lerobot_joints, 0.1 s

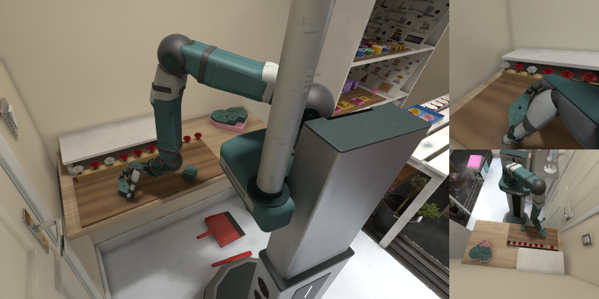R joints -51 71 108 -52 56, 388 460 43, -11 66 -74, 99 16 0, 64, tips 15 -8 124, 15 99 126, 6 43 74. Torso joints 833. Base. Camera -331 417 734, 70 -36 -61, -41 -91 6
{"j1.pos": -50.8, "j2.pos": 70.9, "j3.pos": 107.5, "j4.pos": -51.9, "j5.pos": 56.2, "grip.pos": 67, "thumb_x.pos": 15.3, "thumb_y.pos": -8.1, "thumb_z.pos": 124.1, "index_x.pos": 14.8, "index_y.pos": 99.2, "index_z.pos": 125.7, "middle_x.pos": 6.5, "middle_y.pos": 43.1, "middle_z.pos": 73.8, "t1.pos": 832.9, "forward.pos": 0.0, "left.pos": 0.0, "turn_left.pos": 0.0}

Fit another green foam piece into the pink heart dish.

{"j1.pos": -50.8, "j2.pos": 70.4, "j3.pos": 107.9, "j4.pos": -51.8, "j5.pos": 56.2, "grip.pos": 68, "thumb_x.pos": 15.4, "thumb_y.pos": -8.0, "thumb_z.pos": 124.2, "index_x.pos": 14.8, "index_y.pos": 100.1, "index_z.pos": 125.7, "middle_x.pos": 6.5, "middle_y.pos": 43.1, "middle_z.pos": 74.1, "t1.pos": 833.0, "forward.pos": 0.0, "left.pos": 0.0, "turn_left.pos": 0.0}
